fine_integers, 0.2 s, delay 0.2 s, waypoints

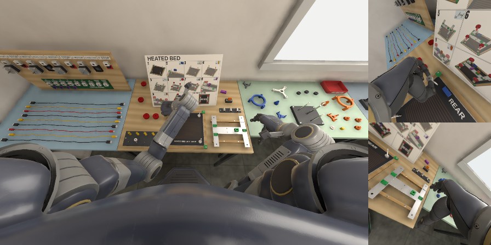R 323 -342 151, 0 0 -100, 100 0 0, 96, tips 15 -12 123, 21 106 124, 4 106 125, -13 107 122, -28 104 102. L 487 77 68, 20 -5 -98, -27 -96 0, 5, tips 18 -32 106, 18 -60 108, 6 -44 65, -10 -42 58, -21 -41 52. Base. Head 0 63. Camera 96 -1 685, 45 0 -89, 0 -100 0
32268,-34180,15098,-22189,-22210,29,9600,1494,-1204,12306,2111,10565,12424,395,10633,12532,-1255,10668,12163,-2815,10436,10223,48694,7695,6832,30724,-4257,3138,521,1813,-3188,10642,1827,-5995,10826,622,-4424,6473,-997,-4205,5757,-2131,-4116,5240,0,0,0,-9,10980

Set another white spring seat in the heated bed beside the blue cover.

32292,-34130,15105,-22198,-22231,-81,9600,1492,-1200,12307,2112,10562,12425,393,10631,12533,-1256,10666,12164,-2815,10434,10224,48694,7695,6432,30693,-4293,3131,317,1714,-3239,10542,1917,-5538,10630,622,-4424,6730,-997,-4205,5907,-2131,-4066,5390,-28,4,-1,0,10965
